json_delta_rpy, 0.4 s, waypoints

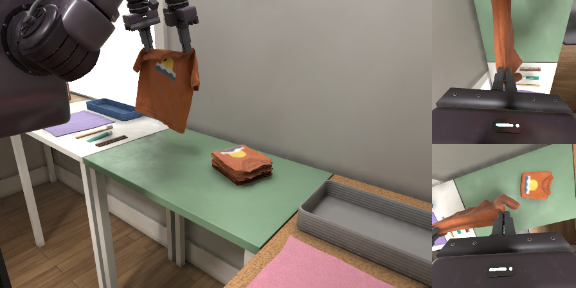R 544 -65 390, 26 -1 -97, -18 -98 -4, 2. L 544 118 377, 25 0 -97, -95 18 -25, 3. Base. Camera -192 -777 482, 72 58 -38, 63 -78 2

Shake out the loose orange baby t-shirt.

{"right": {"position": {"x": 0.5, "y": -1.8, "z": -0.8}, "rotation": {"roll": -0.3, "pitch": 0.1, "yaw": 0.2}, "grip": 0.00}, "left": {"position": {"x": 0.7, "y": 0.7, "z": -1.0}, "rotation": {"roll": 0.3, "pitch": -0.1, "yaw": 0.1}, "grip": 0.01}, "base": {"forward": 0.0, "left": -0.1, "turn_left": 0.0}}
